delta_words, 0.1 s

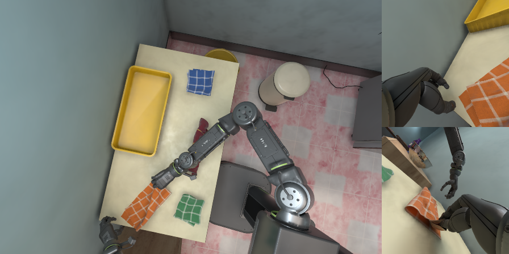R -151 963 -183, -52 81 -27, -59 -57 -57, 0, tips 11 37 104, 17 41 105, 5 42 107, -11 39 102, -24 40 92. L -313 924 -340, 6 100 -1, 76 -5 -65, 40, tips 13 -19 105, 17 -60 105, 3 -83 105, -11 -84 102, -23 -82 89. Base. Camera 995, 0 100 8, 100 0 0

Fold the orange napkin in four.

R open 5t502489500i500512501m498515501r499517501l499516501 L right 0 close 1t500500500i500500499m500500500r500500500l499499499 B500500500
